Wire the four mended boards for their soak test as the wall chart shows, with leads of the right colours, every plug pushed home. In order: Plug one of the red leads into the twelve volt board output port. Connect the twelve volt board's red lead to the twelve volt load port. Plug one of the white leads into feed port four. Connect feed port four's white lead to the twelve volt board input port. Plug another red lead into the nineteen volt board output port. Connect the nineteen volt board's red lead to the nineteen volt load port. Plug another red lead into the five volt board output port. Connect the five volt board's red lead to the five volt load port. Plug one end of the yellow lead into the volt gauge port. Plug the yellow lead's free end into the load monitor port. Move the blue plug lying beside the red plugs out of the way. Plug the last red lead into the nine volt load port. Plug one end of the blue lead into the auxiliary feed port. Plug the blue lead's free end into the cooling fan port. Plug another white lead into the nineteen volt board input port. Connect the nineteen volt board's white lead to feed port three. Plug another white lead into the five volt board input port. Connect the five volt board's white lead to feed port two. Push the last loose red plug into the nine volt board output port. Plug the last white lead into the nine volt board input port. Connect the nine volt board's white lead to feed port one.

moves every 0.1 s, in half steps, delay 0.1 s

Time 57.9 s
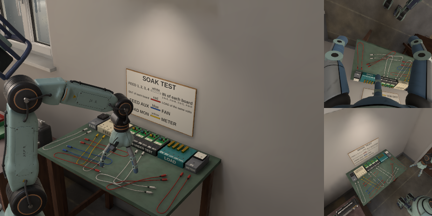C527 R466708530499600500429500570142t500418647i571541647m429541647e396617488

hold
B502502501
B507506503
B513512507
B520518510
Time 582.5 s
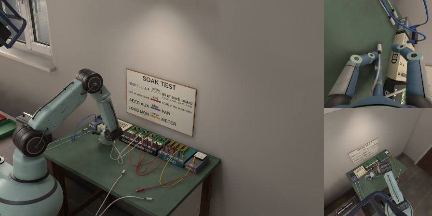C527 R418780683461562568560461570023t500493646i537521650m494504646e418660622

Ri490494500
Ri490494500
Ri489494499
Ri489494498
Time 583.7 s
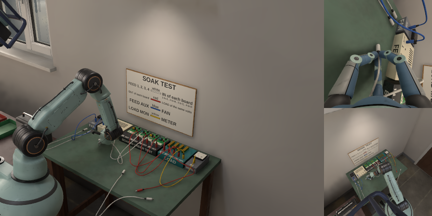C527 R418779683461562568560461570002t500491647i509505648m493504646e418659622

R488446503483504521500t500506498
R487424506468506527500t500508496
R490408511458508529500t500510495
R496402515452512521500t500511494
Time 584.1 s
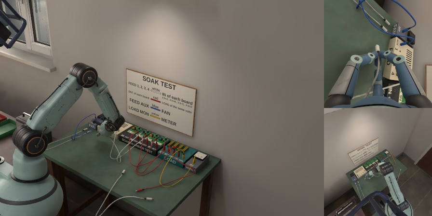C527 R416766684453566559568484572001t500492647i508505648m493504646e413652619

R504404520448516511500t500511493
R516408532448524501500
R528422545449530492500
R538450558452536486500
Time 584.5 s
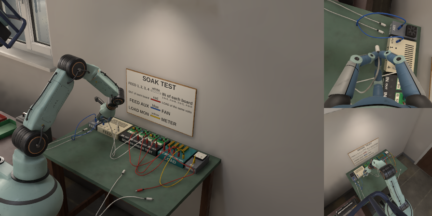C527 R418746689456582537578514560001t500493646i508505647m493504646e401641615

R545480565456542480500
R545506565462548477500
R538524558466550476500
R527544543467550475500
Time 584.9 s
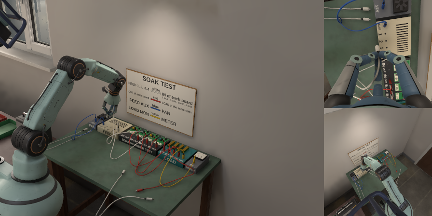C527 R428743702479596518595516527001t500493646i508505647m493504646e398645623

R515560530469550474500
R506566519478538479500
R501560506487522486500
R498538501493510494500
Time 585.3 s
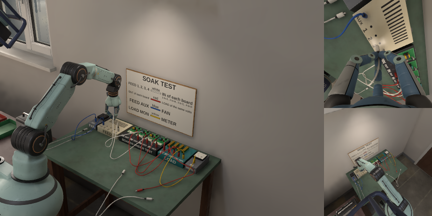C527 R432755707498600502600502494001t500493646i508505647m493504646e397656635

R499514498499504498500
hold
hold
hold
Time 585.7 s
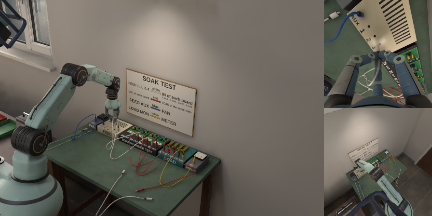C527 R432759707500600501600500491001t500493646i508505647m493504646e397658637

hold
hold
hold
hold
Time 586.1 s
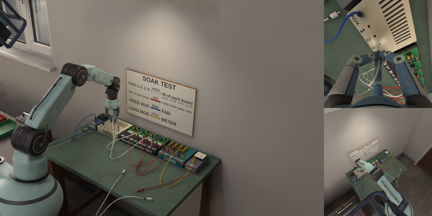C527 R432759707500600501600500491001t500493646i508505647m493504646e397658637

R508506503t500502499
R515512504
R512514502t500504498
R504512500t500506497
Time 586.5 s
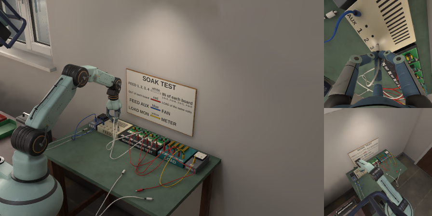C527 R434760707500600501600500491002t500492646i509505648m493504646e398660637

Rt500508496
Rt500509496
hold
hold
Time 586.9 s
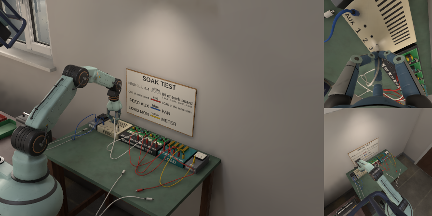C527 R434762708500600501600500491001t500493646i508505648m493504646e398661638

R502502499
R503504497
R502506495
R502508495
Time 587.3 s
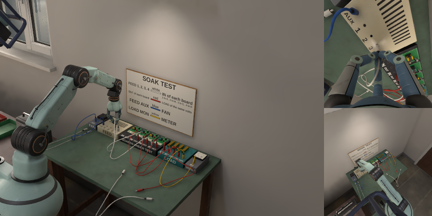C527 R435762707500600501600500491001t500493647i508505648m493505646e399661638

R501510497
R500508500
hold
hold
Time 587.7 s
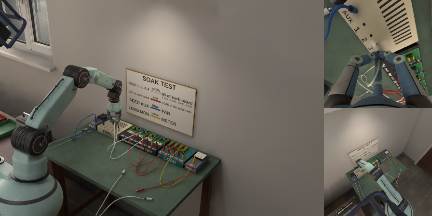C527 R435764707500600501600500491001t500493646i508506648m493504646e399661638

R495504504
R493504509
R492502512
R491502510
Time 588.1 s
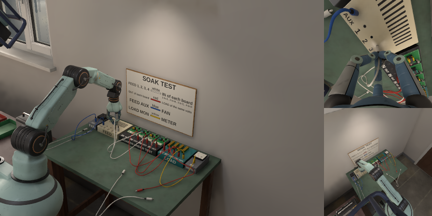C527 R434764708500600501600500491001t500493646i508506648m493505646e399662638

R494504507
hold
hold
R500502500
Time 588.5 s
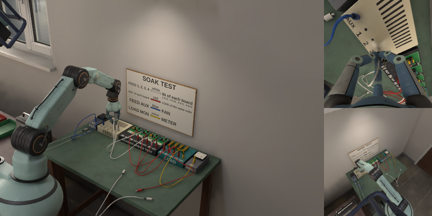C527 R433764709500600501600500491001t500493646i508506648m493505646e398662639

hold
R500508500
R499512498
R499514498t500501499
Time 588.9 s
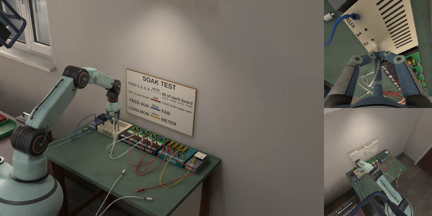C527 R433764709500600501600500491001t500493646i508506648m493505646e398662639

R500514500
R500514500t500501498m503497499
R500514500498500501500t500503497m504497498
R500516500t500505497m505497498
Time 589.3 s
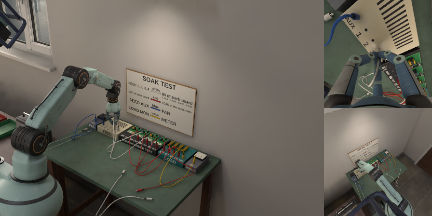C527 R432765709500600501600500491001t500492646i508505647m494503646e398663639

Rt500508497m506498498
R502516499t500510498m507499498
R502518499
hold
